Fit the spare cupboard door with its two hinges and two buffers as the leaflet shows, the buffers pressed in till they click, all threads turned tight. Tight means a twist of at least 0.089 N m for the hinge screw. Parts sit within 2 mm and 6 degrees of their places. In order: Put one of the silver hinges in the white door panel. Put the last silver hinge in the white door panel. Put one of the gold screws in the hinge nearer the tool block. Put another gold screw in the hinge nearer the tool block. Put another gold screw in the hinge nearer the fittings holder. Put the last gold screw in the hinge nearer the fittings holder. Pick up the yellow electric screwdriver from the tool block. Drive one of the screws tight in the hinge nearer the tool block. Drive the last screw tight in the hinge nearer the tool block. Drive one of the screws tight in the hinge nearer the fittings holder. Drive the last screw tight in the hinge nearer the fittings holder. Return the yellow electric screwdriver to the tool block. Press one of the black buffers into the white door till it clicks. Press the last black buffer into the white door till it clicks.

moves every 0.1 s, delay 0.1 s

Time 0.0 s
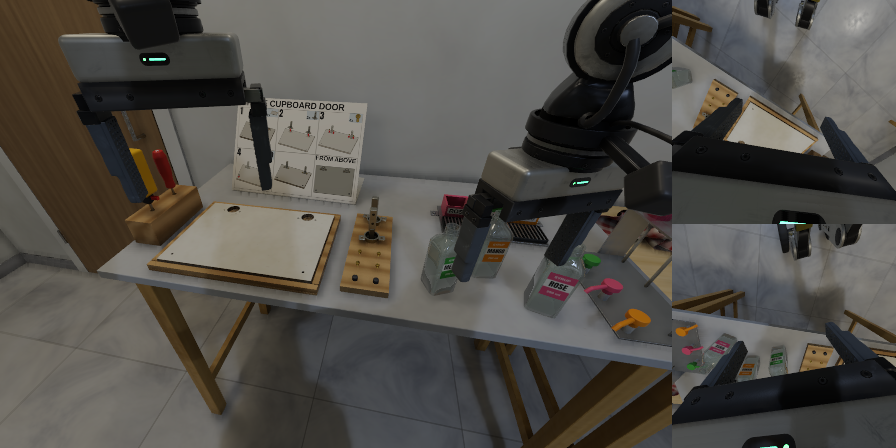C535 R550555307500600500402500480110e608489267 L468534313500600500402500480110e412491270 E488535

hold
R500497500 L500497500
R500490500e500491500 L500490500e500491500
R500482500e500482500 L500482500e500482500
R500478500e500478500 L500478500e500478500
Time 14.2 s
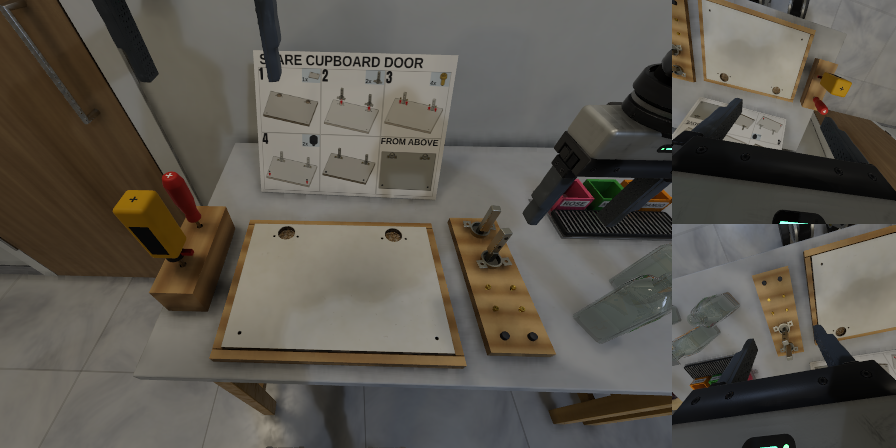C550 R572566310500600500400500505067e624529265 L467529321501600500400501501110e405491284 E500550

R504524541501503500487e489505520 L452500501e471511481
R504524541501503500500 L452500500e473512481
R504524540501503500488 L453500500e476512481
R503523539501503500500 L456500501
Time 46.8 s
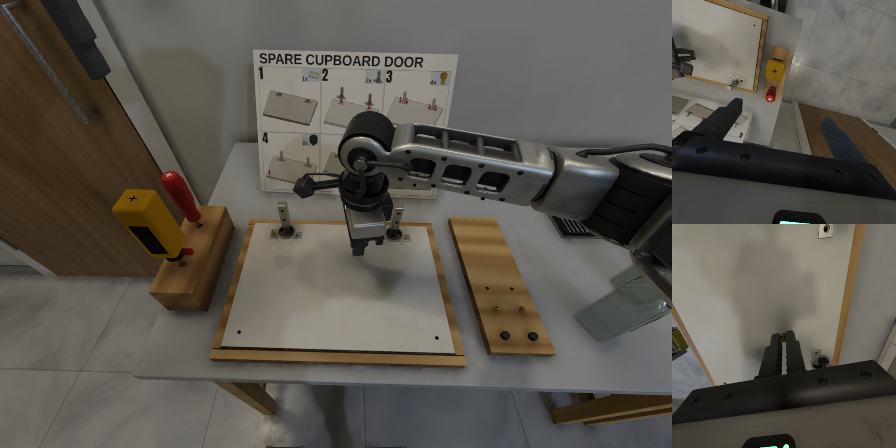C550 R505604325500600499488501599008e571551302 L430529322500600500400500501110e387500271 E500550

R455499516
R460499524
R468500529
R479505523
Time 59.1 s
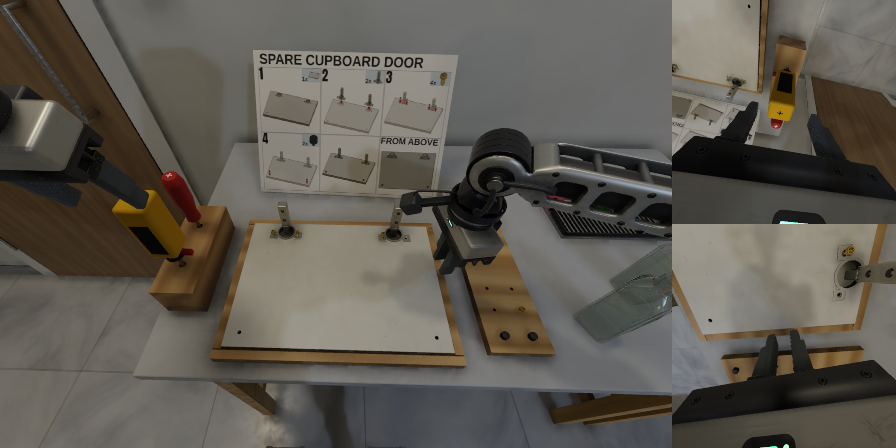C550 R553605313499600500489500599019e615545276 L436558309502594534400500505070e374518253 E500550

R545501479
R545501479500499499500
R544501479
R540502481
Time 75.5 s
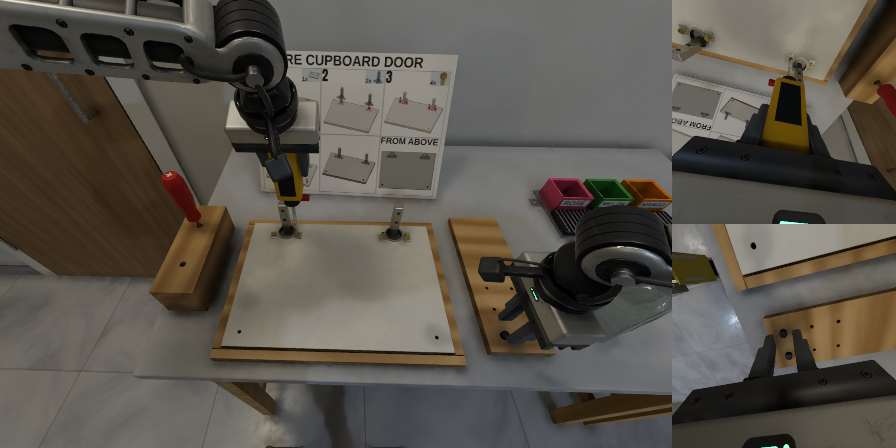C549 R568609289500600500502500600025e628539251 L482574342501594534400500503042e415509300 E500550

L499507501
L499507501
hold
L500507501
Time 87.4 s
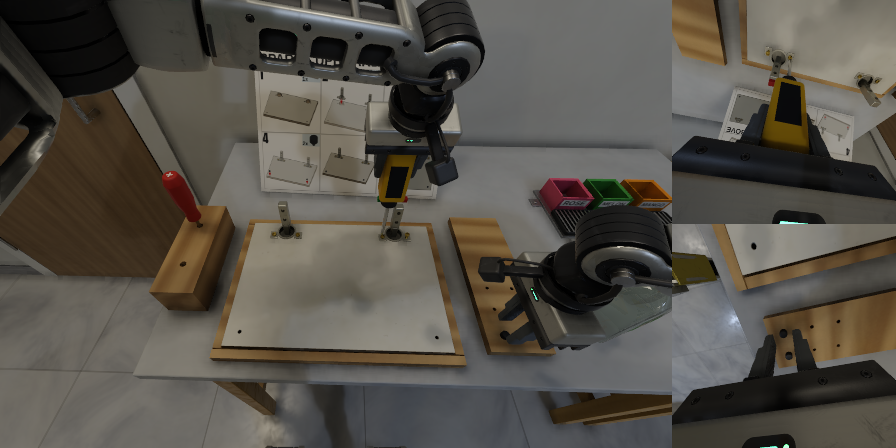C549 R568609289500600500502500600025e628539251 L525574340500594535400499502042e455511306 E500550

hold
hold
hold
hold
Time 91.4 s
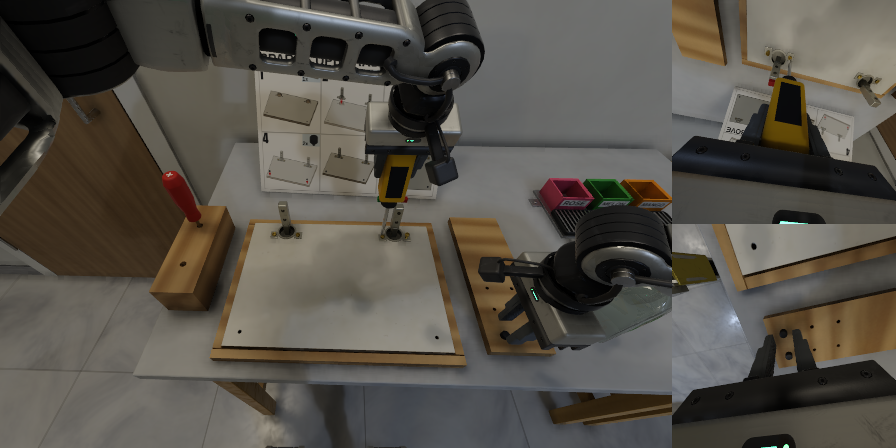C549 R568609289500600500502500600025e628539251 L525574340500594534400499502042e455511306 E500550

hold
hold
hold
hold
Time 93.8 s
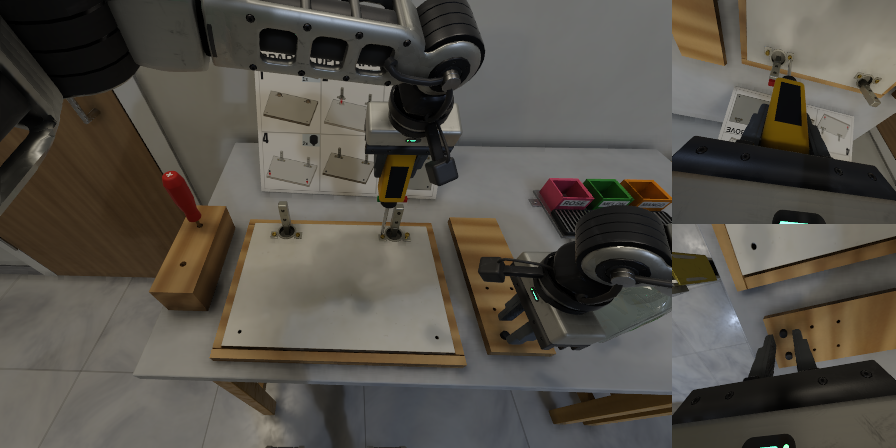C549 R568609289500600500502500600025e628539251 L525574340500594535400499502042e455511306 E500550

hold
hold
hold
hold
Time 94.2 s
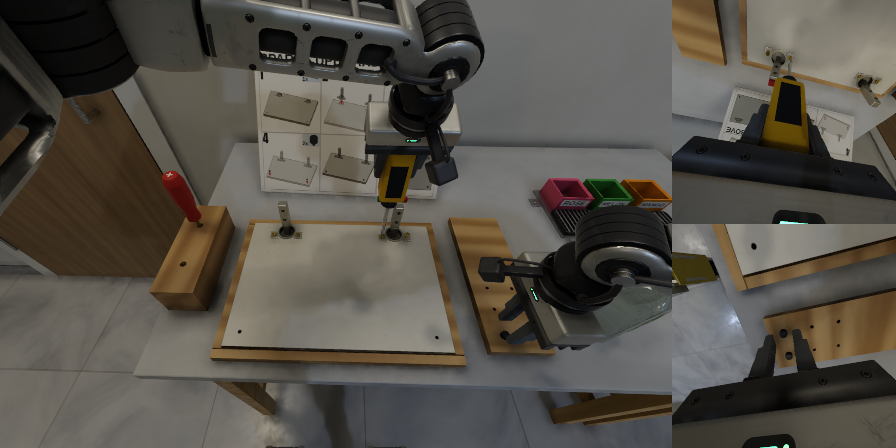C549 R568609289500600500502500600025e628539251 L525574340500594534400499502042e455511306 E500550

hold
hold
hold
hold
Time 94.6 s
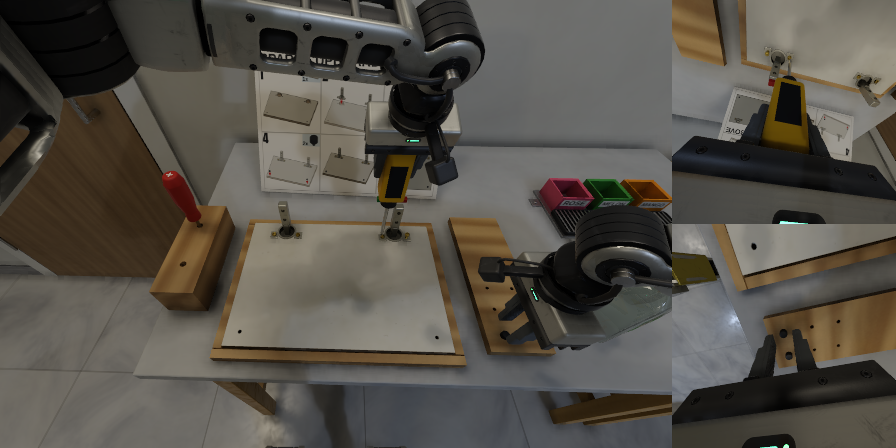C549 R568609289500600500502500600025e628539251 L525574340500594535400499502042e456511306 E500550

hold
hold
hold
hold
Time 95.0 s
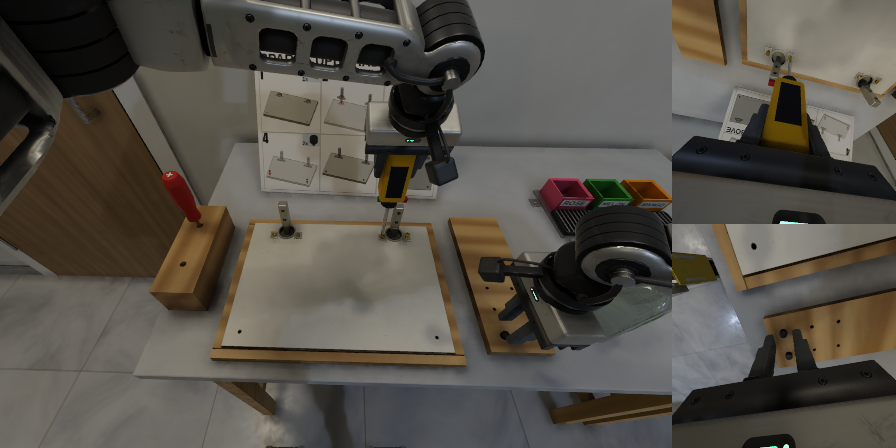C549 R568609289500600500502500600025e628539251 L525574340500594535400499502042e455511306 E500550

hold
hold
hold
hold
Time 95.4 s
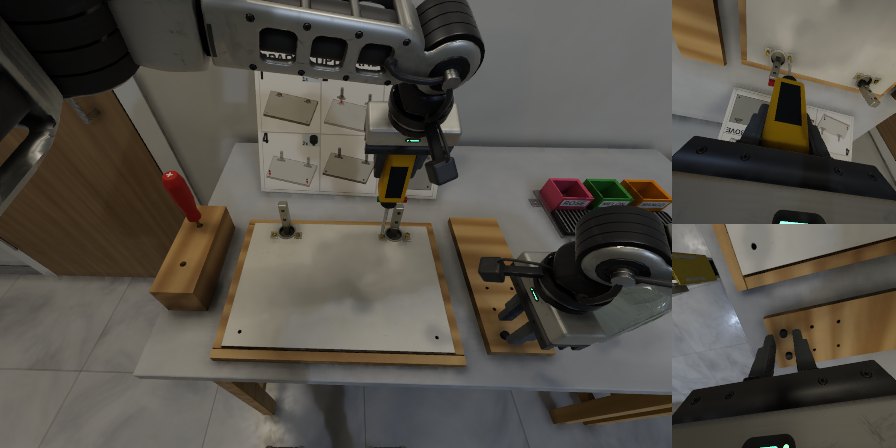C549 R568609289500600500502500600025e628539251 L525574340500594534400499502042e456511306 E500550

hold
L500504500e499498500
L500499500
L500495500
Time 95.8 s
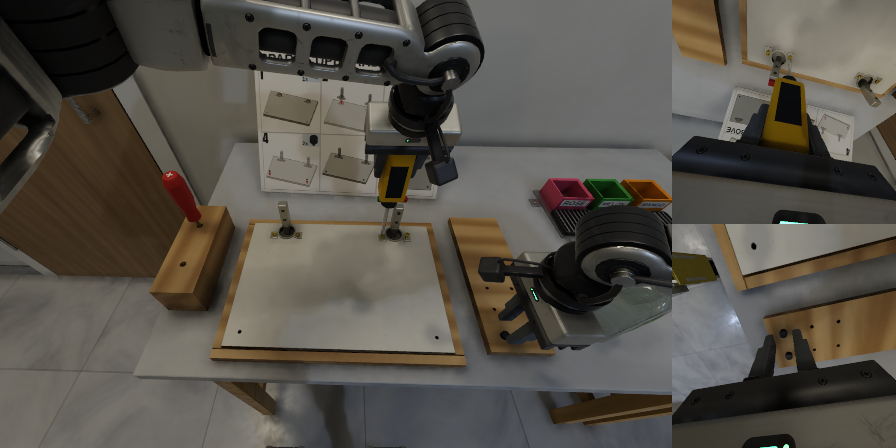C550 R568609289500600500502500600025e628539251 L525574340501594535400500502042e455510306 E500550

L500492499
hold
hold
hold
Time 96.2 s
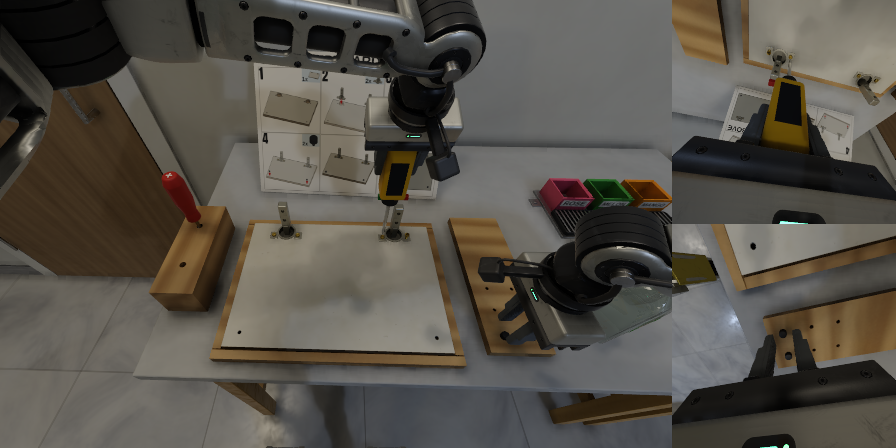C550 R568609289500600500502500600025e628539251 L525572340501594534400500502042e455510305 E500550

L500501500
L500503499
L500504499
L501504500
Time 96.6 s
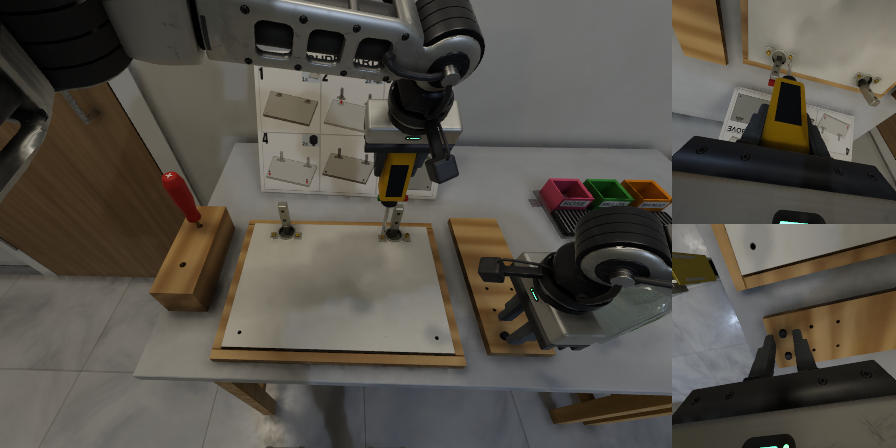C550 R568609289500600500502500600025e628539251 L525574340501594534400500502042e455510305 E500550

L501504500
L500505500
L499505500
L499506500
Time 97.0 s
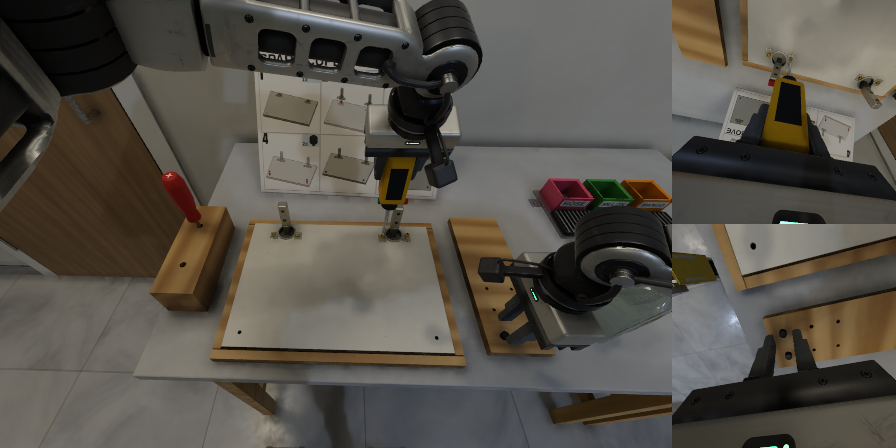C550 R568609289500600500502500600025e628539251 L525575340501594534400500502042e455511306 E500550

hold
hold
hold
hold
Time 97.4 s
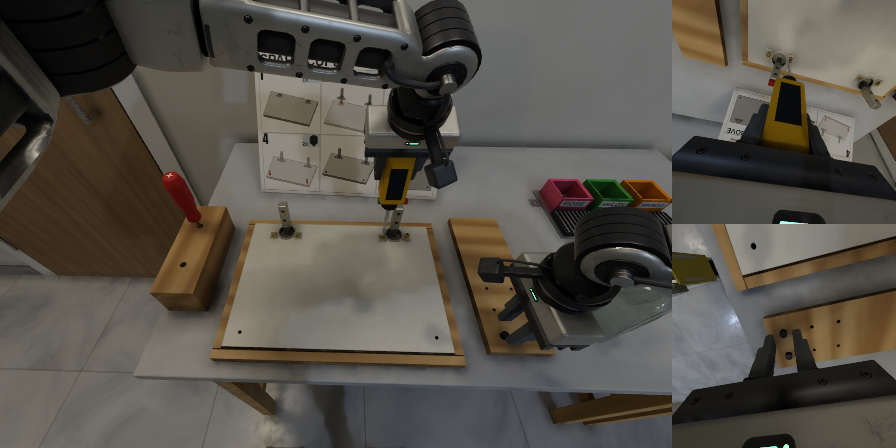C550 R568609289500600500502500600025e628539251 L525575340501594534400500502042e455511306 E500550

hold
hold
hold
hold
hold
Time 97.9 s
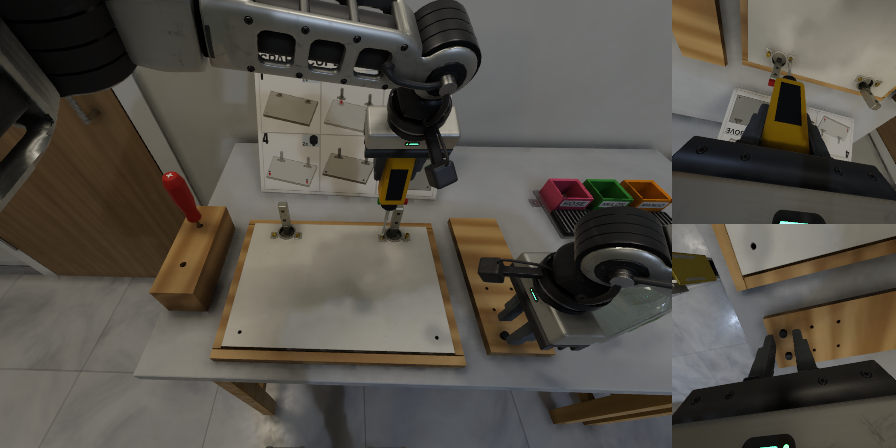C549 R568609289500600500502500600025e628539251 L525575340501594534400501501042e455511306 E500550

hold
hold
hold
L500504500500500500500
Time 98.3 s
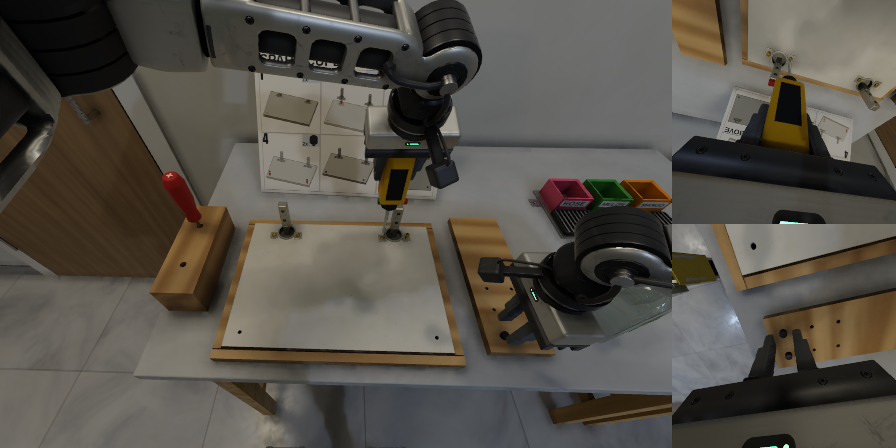C550 R568609289500600500502500600025e628539251 L525575340501594534400501500042e455511306 E500550

L500502500500497500500
L500500500
L500497500
L500491500
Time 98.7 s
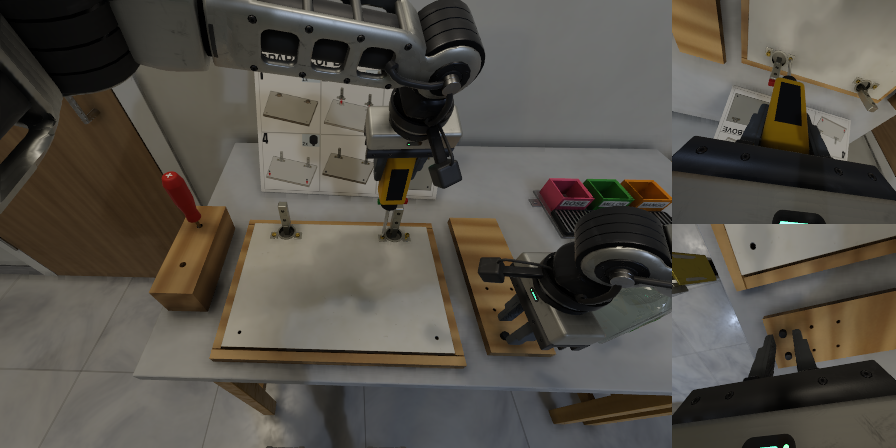C550 R568609289500600500502500600025e628539251 L525575340500594534400500498042e456511305 E500550

L501485500
L504485500
L510489500500501501500
L519494500500502501500
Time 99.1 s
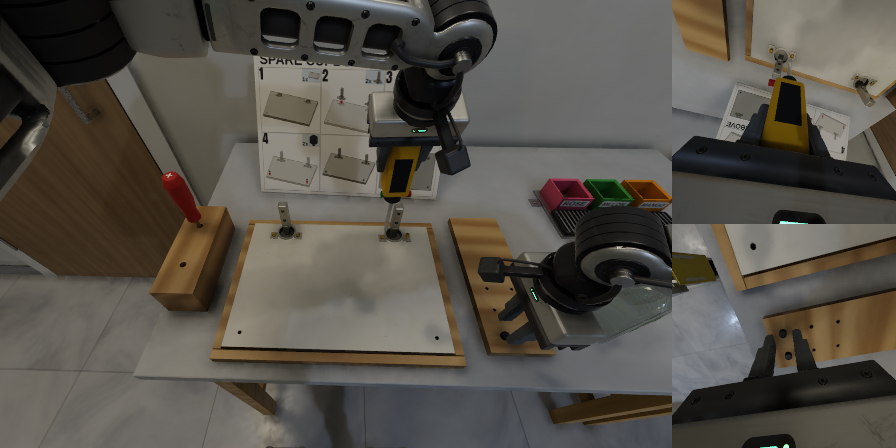C550 R568609289500600500502500600025e628539251 L527570340499594534400500498042e458509305 E500550

L526498499500503500500
L524500499500503500500
L517500500
L508500500501501499500
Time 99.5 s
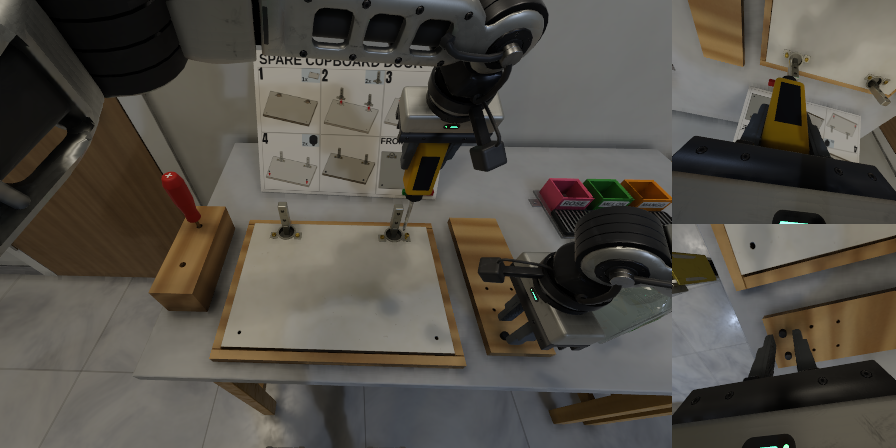C550 R568609289500600500502500600025e628539251 L536569340500594534400499502042e467510303 E500550

hold
hold
L500499499
hold
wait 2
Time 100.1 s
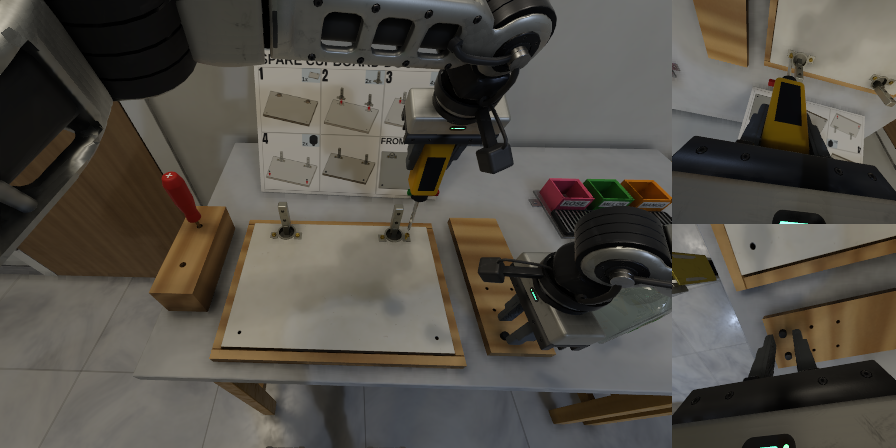C550 R568609289500600500502500600025e628539251 L537570339501594535400500502042e467510303 E500550

L500503499
L500507499
L499508499
L500508499
L500507500
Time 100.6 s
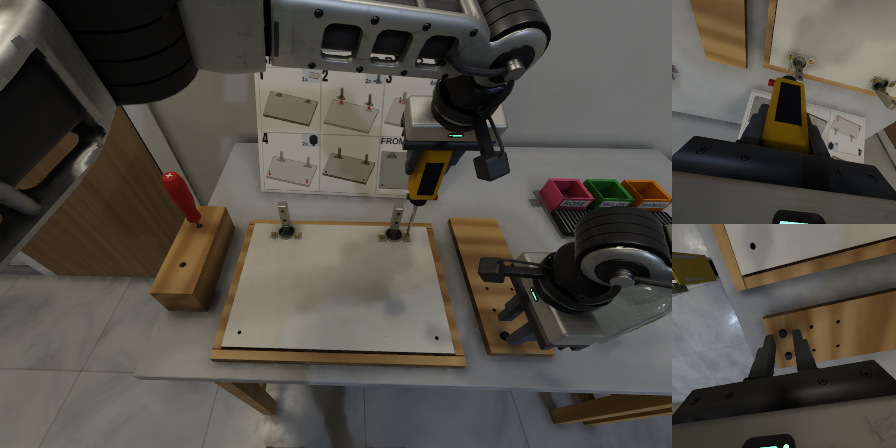C550 R568609289500600500502500600025e628539251 L537572339501594535400500502042e467512303 E500550

L500508500
hold
hold
L500509500
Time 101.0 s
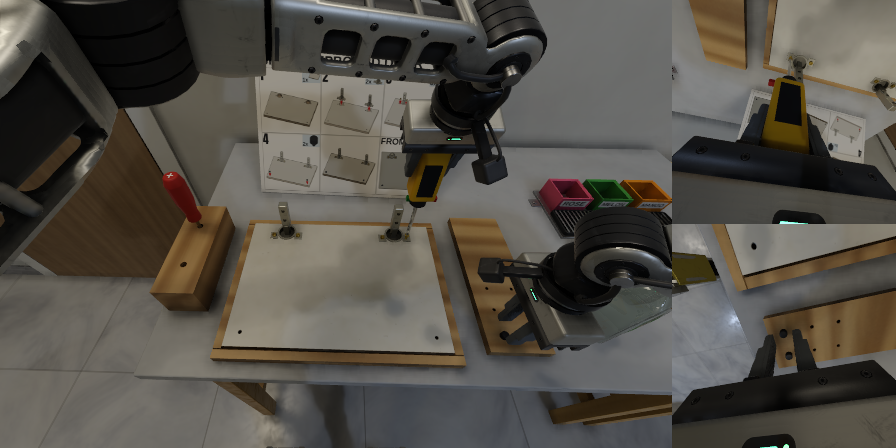C549 R568609289500600500502500600025e628539251 L537573339501594535400500502042e467512304 E500550

hold
hold
L500509501
hold
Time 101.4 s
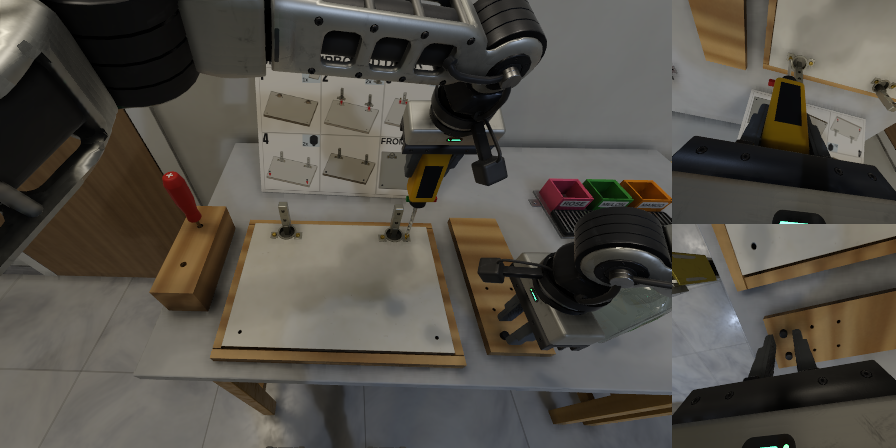C549 R568609289500600500502500600025e628539251 L537573339501594535400500502042e467512304 E500550

hold
L500508500
L500508500
L500508500
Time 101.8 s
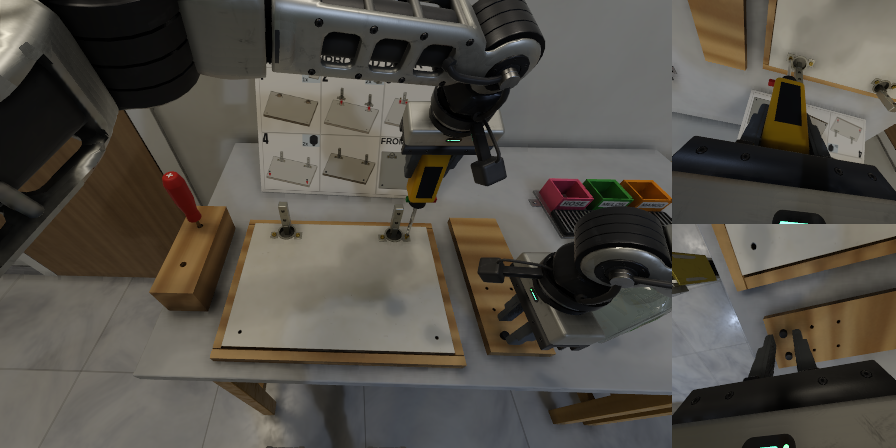C549 R568609289500600500502500600025e628539251 L537573339501594535400501502042e467512304 E500550

hold
L500508500
hold
hold
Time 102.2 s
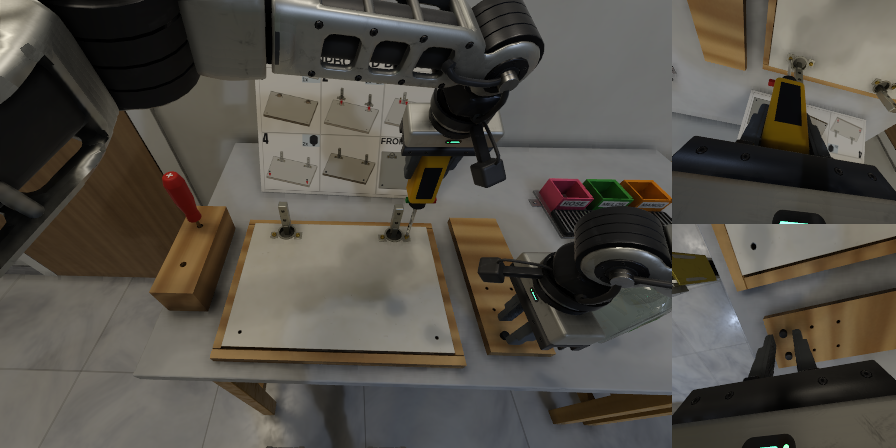C549 R568609289500600500502500600025e628539251 L537574339501594535400501502042e467513304 E500550

L500508501
hold
hold
L500507500
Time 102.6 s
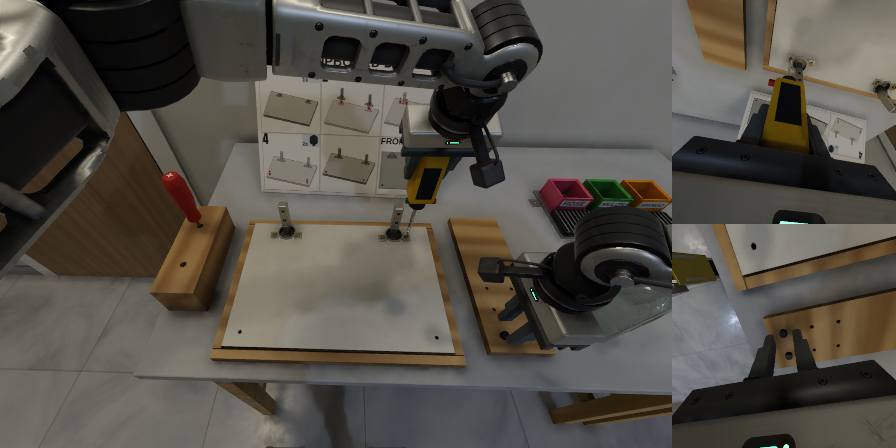C549 R568609289500600500502500600025e628539251 L537574339501594535400501502042e467513304 E500550

L500507500
L500507500
L500507500
L500507500
